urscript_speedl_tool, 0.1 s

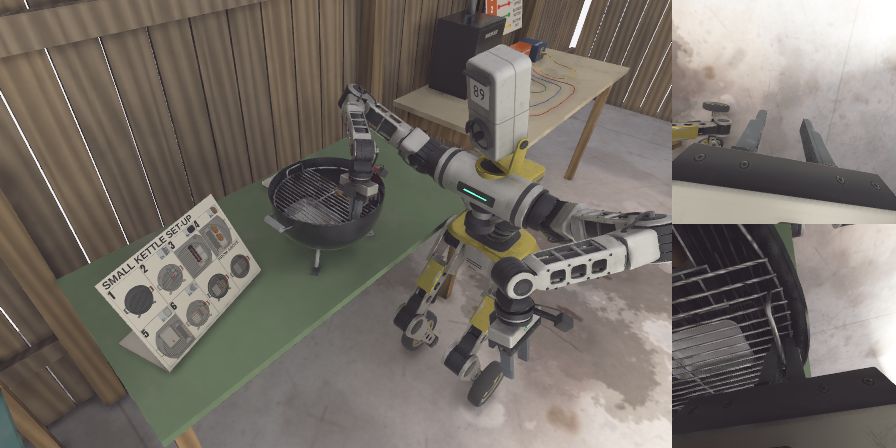R 54 809 999, -10 97 -20, 70 -7 -71, 7. L 360 765 477, 21 95 -23, -74 0 -67, 47. Base. Camera 1773, 0 64 77, 100 0 0

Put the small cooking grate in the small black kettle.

speedl(in_tool([0.000, 0.000, 0.000, 0.00, 0.00, 0.00]), a=5) # right
rq_move(218) # right
speedl(in_tool([0.000, 0.000, 0.000, 0.00, 0.00, 0.00]), a=5) # left
rq_move(145) # left
set_base([0.000, 0.000, 0.00])
